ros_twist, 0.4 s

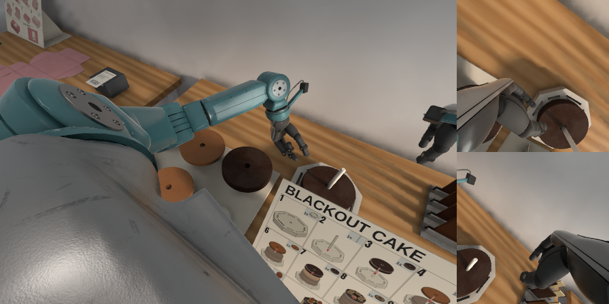R 551 38 1138, 1 0 -100, 94 34 1, 17, tips 15 25 125, 15 70 126, 7 43 75. L 491 245 957, 9 -89 -46, 5 -45 89, 21, tips 15 -21 125, 15 -71 125, 6 -43 74. Base. Head 52 52. Camera 78 59 1485, 38 48 -79, 79 -62 0

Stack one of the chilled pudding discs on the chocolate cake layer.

right_twist: {linear: {x: 0.000, y: 0.000, z: 0.000}, angular: {x: 0.00, y: 0.00, z: 0.00}}
right_gripper: {position: 0.017}
right_thumb: {thumb_x: 0.000, thumb_y: 0.000, thumb_z: 0.000}
right_index: {index_x: 0.000, index_y: 0.000, index_z: 0.000}
right_middle: {middle_x: 0.000, middle_y: 0.000, middle_z: 0.000}
left_twist: {linear: {x: -0.156, y: 0.103, z: 0.065}, angular: {x: -0.01, y: 0.01, z: 0.05}}
left_gripper: {position: 0.012}
left_thumb: {thumb_x: 0.000, thumb_y: -0.020, thumb_z: -0.004}
left_index: {index_x: 0.002, index_y: 0.020, index_z: -0.002}
left_middle: {middle_x: 0.000, middle_y: 0.000, middle_z: -0.003}
cmd_vel: {linear: {x: 0.000, y: 0.000}, angular: {z: 0.000}}
head: {pan: 0.00, tilt: 0.00}
